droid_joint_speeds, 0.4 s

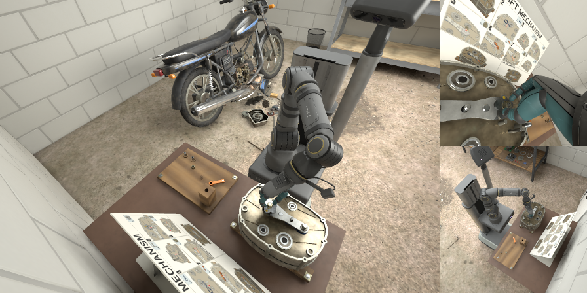R joints -33 -10 1 107 -40 75 83, 402 104 136, 4 -3 -100, 76 -65 5, 9, tips 12 24 104, 13 55 105, 6 37 55. Torso joints 352. Base. Camera 700 189 695, -52 -44 -73, -60 79 -6

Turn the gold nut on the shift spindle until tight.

[-0.38, -0.53, -0.68, 0.39, 0.46, -0.93, -1.86, 0.84, 0.000, -0.003, 0.000, 0.000, 0.005, 0.002, 0.000, -0.001, 0.010, -0.001, 0.000, 0.000, 0.000]
